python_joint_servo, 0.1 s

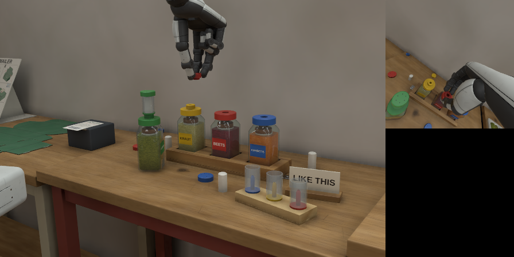R joints 48 8 103 19 43 -60, 530 -387 265, 3 -2 -100, 95 -32 4, 17, tips 21 46 176, 33 84 178, 9 86 178, -14 61 80, -31 59 72. Torso joints 518. Base. Camera -568 -695 393, 93 27 -24, 27 -96 -3
arm.servo_j([0.833, 0.143, 1.795, 0.331, 0.755, -1.042])
arm.gripper.move(0.017)
arm.move_thumb(0.021, 0.046, 0.176)
arm.move_index(0.033, 0.084, 0.178)
arm.move_middle(0.009, 0.086, 0.178)
arm.move_ring(-0.014, 0.061, 0.080)
arm.move_little(-0.031, 0.059, 0.072)
torso.move(0.518)
base.move(0.000, 0.000, 0.000)

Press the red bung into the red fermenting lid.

arm.servo_j([0.874, 0.280, 1.677, 0.424, 0.860, -1.328])
arm.gripper.move(0.003)
arm.move_thumb(0.022, 0.054, 0.174)
arm.move_index(0.033, 0.081, 0.177)
arm.move_middle(0.009, 0.081, 0.176)
arm.move_little(-0.030, 0.059, 0.072)
